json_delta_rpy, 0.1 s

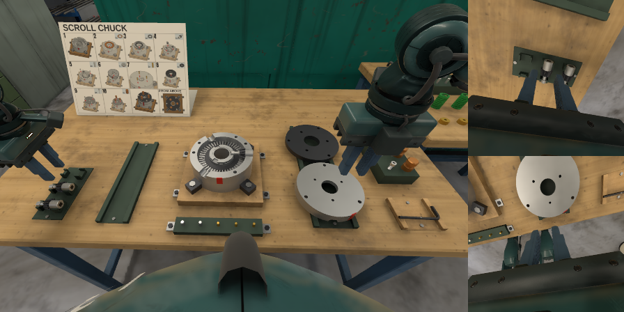R 358 -206 1040, 0 0 -100, -2 -100 0, 20. L 410 437 949, 1 -1 -100, -100 -1 -1, 29. Base. Head 2 47. Camera 109 2 1331, 68 2 -73, 3 -100 0

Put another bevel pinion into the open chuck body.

{"left": {"position": {"x": -0.8, "y": 5.4, "z": -5.0}}}
